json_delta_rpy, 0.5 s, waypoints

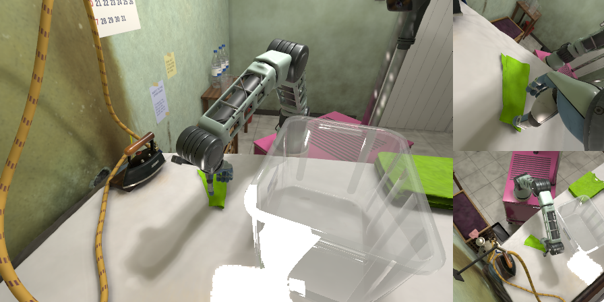R 847 182 859, 6 5 -100, -77 -63 -8, 53, tips 13 6 105, 17 72 105, 4 73 106, -11 72 103, -23 73 92. Camera 1065 638 1327, -41 -72 -57, -86 52 -3

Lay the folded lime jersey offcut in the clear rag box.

{"arm": {"position": {"x": -1.8, "y": 6.8, "z": -31.2}, "rotation": {"roll": -3.0, "pitch": 4.0, "yaw": -6.4}, "grip": 0.45, "thumb": {"thumb_x": 0.0, "thumb_y": 8.9, "thumb_z": -0.1}, "index": {"index_x": 0.0, "index_y": -8.8, "index_z": -0.5}, "middle": {"middle_x": 0.0, "middle_y": -9.3, "middle_z": -0.1}, "ring": {"ring_x": 0.0, "ring_y": -9.2, "ring_z": 0.0}, "little": {"little_x": 0.0, "little_y": -9.5, "little_z": 0.1}}}
